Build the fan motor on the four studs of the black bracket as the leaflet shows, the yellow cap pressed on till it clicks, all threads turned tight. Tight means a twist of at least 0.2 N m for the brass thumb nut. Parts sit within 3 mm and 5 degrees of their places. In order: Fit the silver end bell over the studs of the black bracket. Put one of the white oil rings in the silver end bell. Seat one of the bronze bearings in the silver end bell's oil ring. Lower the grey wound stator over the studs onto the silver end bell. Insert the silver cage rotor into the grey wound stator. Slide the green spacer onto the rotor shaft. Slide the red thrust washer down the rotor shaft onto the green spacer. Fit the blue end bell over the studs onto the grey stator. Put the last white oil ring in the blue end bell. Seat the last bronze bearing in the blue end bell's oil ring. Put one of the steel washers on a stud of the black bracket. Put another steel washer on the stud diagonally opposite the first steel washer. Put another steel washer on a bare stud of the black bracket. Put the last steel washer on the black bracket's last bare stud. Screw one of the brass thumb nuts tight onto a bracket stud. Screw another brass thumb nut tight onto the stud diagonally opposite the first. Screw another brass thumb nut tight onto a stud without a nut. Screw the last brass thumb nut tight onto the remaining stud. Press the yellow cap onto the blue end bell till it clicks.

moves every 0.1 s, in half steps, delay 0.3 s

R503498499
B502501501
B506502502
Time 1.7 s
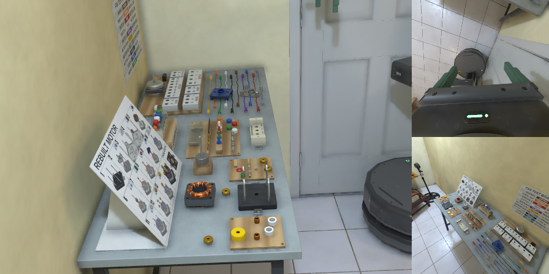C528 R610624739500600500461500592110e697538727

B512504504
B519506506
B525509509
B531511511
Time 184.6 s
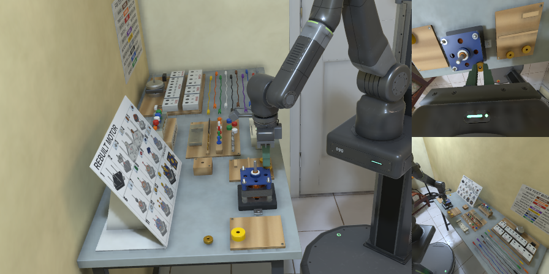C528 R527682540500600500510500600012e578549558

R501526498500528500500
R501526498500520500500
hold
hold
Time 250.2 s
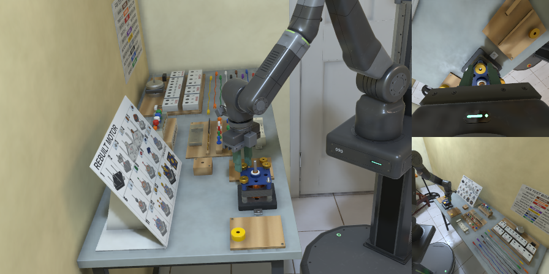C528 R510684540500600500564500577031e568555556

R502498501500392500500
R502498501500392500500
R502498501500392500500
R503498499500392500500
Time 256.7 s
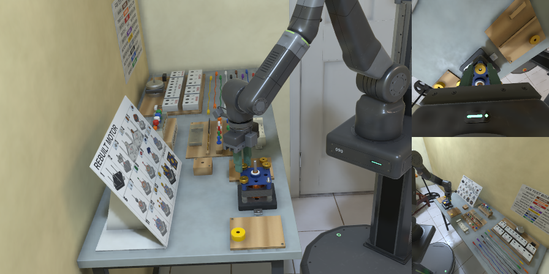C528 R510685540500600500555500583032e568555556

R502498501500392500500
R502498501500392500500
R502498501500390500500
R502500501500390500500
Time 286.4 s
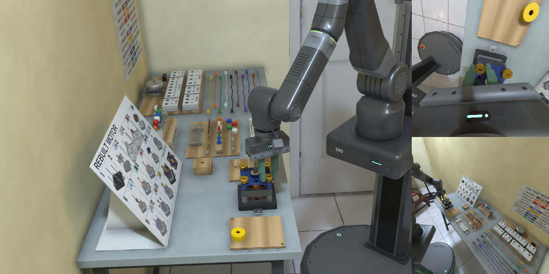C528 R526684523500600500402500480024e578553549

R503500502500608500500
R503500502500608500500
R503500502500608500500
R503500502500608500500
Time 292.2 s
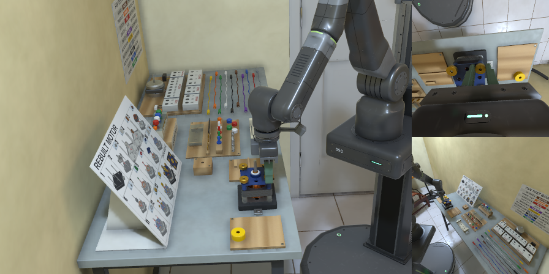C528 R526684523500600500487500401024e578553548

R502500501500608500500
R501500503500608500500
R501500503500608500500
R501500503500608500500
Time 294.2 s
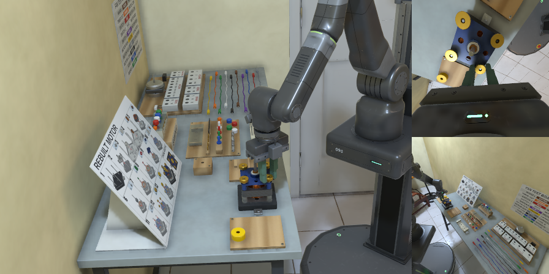C528 R526684523500600500590500543024e578553549

R502500501500602500510
R502500501500570500508
hold
R502500501500466500500
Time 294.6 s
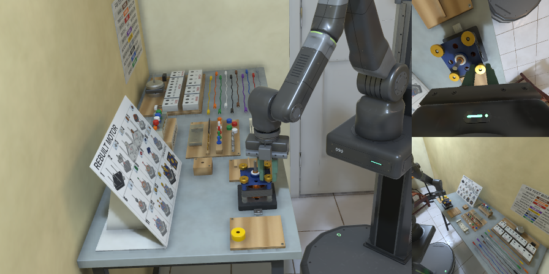C528 R526684523500600500593500464024e578553548

R502498501500414500500
R502498501500394500500
R502498501500392500500
R502498501500392500500
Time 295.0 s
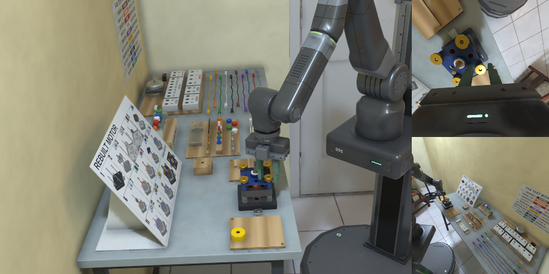C528 R526684523500600500593500464033e578553548

R502498501500392500500
R502498501500392500500
R502498501500390500500
R502500501500390500500
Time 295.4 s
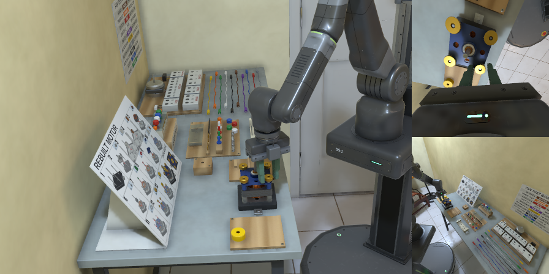C528 R526684523500600500590500544032e578553548

R502500501500392500500
R502498501500392500500
R502498501500392500500
R501498503500392500500
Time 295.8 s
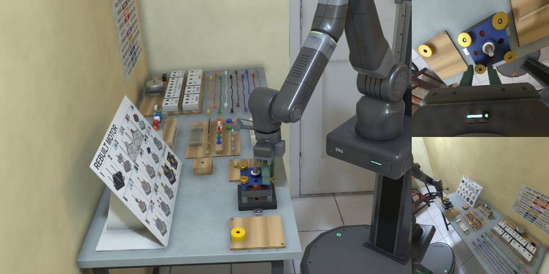C528 R526684523500600500527500596032e578553548

R501500503500392500500
R502500501500390500500
R502498501500390500500
R502498501500392500500
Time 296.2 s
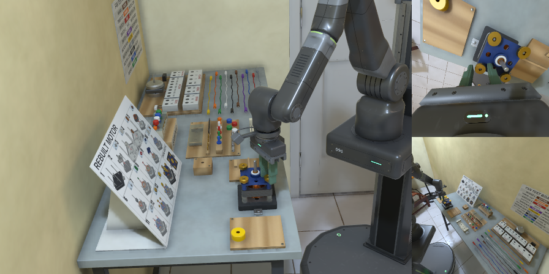C528 R526684523500600500447500585032e578553549

R502498501500392500500
R502498501500392500500
R502498501500392500500
R502498501500392500500
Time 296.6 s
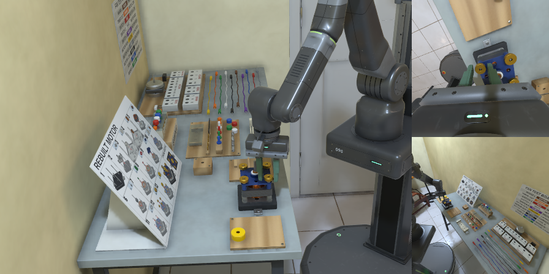C528 R526684523500600500401500517032e578553549

R502500501499390502500
R502500501499390502500
R502498501500392500500
R502498501500392500500
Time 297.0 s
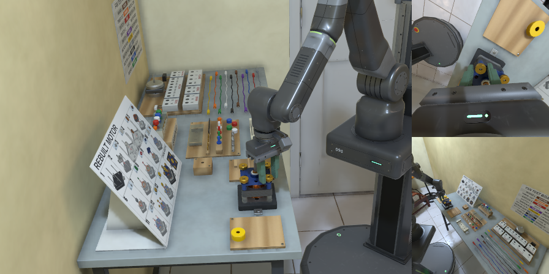C528 R526684523500600500421500438032e578553548

R502498501500392500478
R502498501500392500500
R502498501500398500500
R502500501499438502500
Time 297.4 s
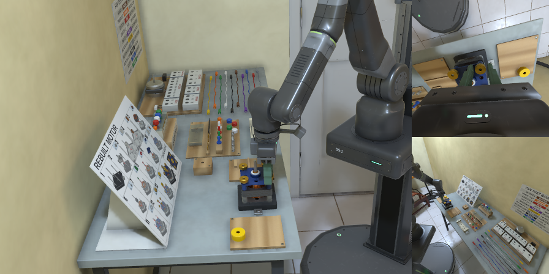C528 R526684523500600500493500400032e578553548

R502500501499480502500
hold
hold
hold
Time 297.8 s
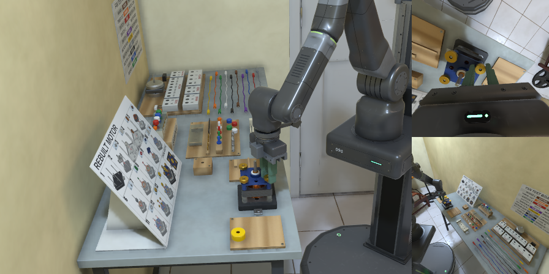C528 R526684523500600500550500413024e578553548

hold
R502498501500546500500
R502500501500592500500
R502500501500606500500
R502500501498606499500
R502500501498606499500
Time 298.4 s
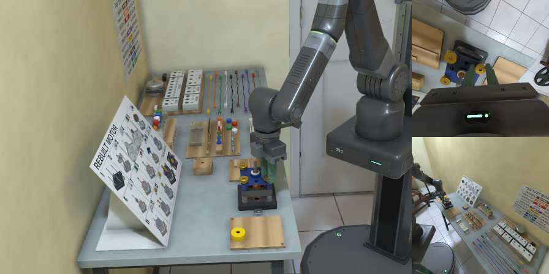C528 R526684523500600500537500407024e578553548

R501500503500608500500
R501500503500608500500
R501500503500608500500
R501500503500608500500
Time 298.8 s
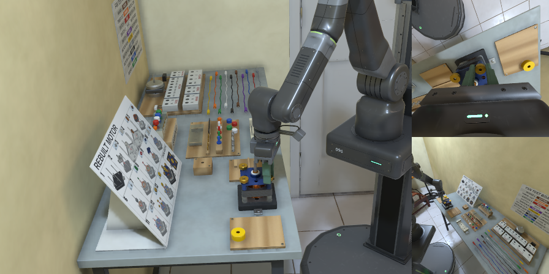C528 R526684523500600500458500409024e578553548

R501500503500608500500
R502500504500606500500
R502500504500606500500
R502500504500608500500
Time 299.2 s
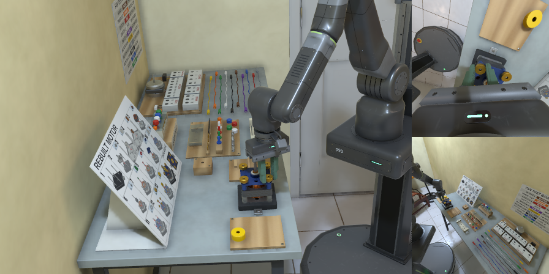C528 R526684523500600500405500470024e578553548

R503500502500608500500
R503500502501608498500
R503500502501608498500
R503500502500608500500
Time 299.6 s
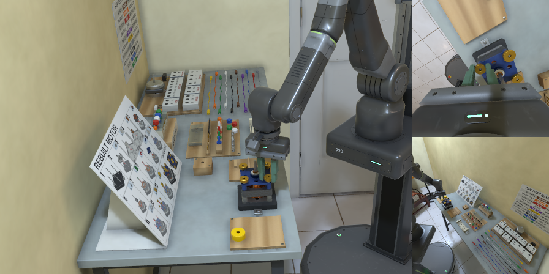C528 R526684523500600500413500550024e578553548

R503500502500606500500
R503500502500606500500
R503500502500608500500
R503500502500608500500
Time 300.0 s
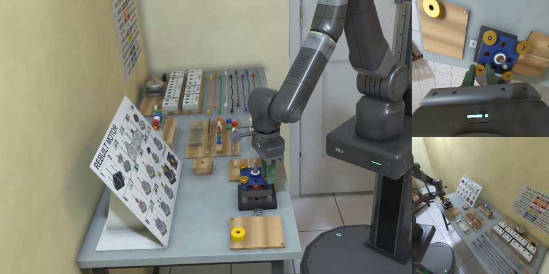C528 R526684523500600500478500598024e578553548

R503500502500608500500
R503500502500608500500
R503500502500608500500
R502500501500606500500
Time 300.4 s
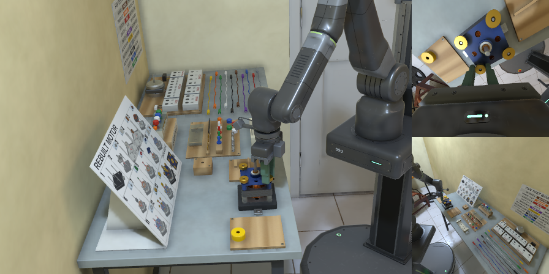C528 R526684523500600500557500582024e578553548

R502500501500606500500
R502500501500608500500
R502500501500602500510
R502500501500570500508
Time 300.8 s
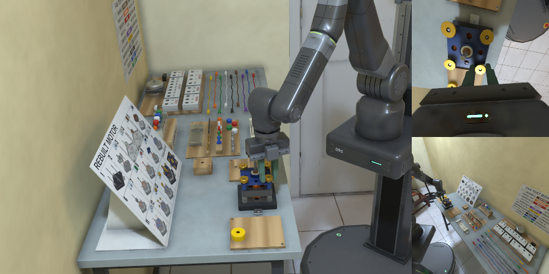C528 R526684523500600500599500514024e578553548

hold
R502500501500466500500
R502500501500416500500
R502498501500394500500
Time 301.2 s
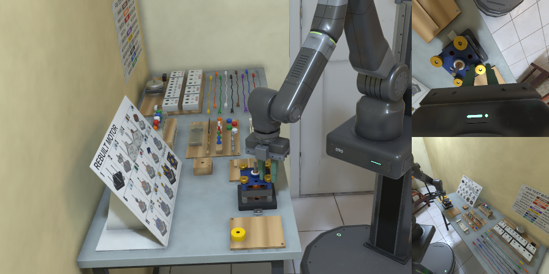C528 R526684523500600500585500447024e578553548

R502498501500390500500
R502498501500392500500
R502498501498392499500
R502498501498392499500
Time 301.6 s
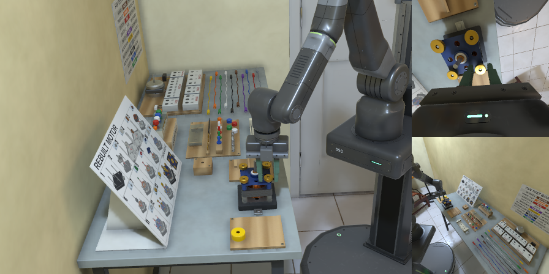C528 R526685523500600500600500494032e578553548

R502500501500392500500
R502500501500390500500
R502498501500390500500
R502498501500392500500
